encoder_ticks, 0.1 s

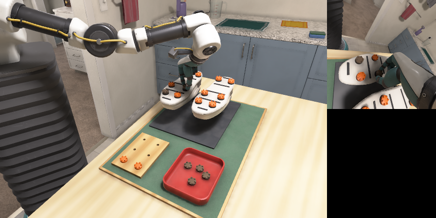R joints 61 24 38 49 -106 -95, 560 -361 1018, 0 0 -100, 9 100 0, 9, tips 15 29 124, 15 63 125, 7 45 63, -10 43 56, -22 41 51. Torso joints 453. Base. Camera 150 -1042 1445, 35 75 -56, 90 -44 -4
2740,2315,2475,2604,837,970,9,15,29,124,15,63,125,7,45,63,-10,43,56,-22,41,51,453,0,0,2048

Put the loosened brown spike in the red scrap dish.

2741,2316,2483,2606,831,976,0,16,43,120,17,48,121,7,45,63,-11,42,56,-22,41,51,453,0,0,2048
